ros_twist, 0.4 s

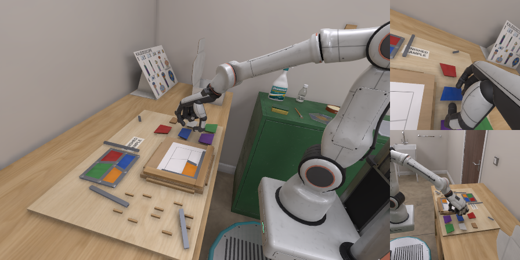R 529 -170 56, -1 11 -99, 89 -46 -6, 29, tips 23 32 155, 23 102 157, 9 62 106, -14 57 94, -30 56 84. Base. Camera 391 541 484, 13 -85 -51, -97 -22 12

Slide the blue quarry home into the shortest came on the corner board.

twist: {linear: {x: 0.015, y: -0.055, z: -0.021}, angular: {x: 0.00, y: -0.09, z: 0.63}}
gripper: {position: 0.029}
thumb: {thumb_x: 0.000, thumb_y: 0.000, thumb_z: 0.000}
index: {index_x: 0.000, index_y: 0.000, index_z: 0.000}
middle: {middle_x: 0.000, middle_y: 0.000, middle_z: 0.000}
ring: {ring_x: 0.000, ring_y: 0.000, ring_z: 0.000}
little: {little_x: 0.000, little_y: 0.000, little_z: 0.000}
cmd_vel: {linear: {x: 0.000, y: 0.000}, angular: {z: 0.000}}
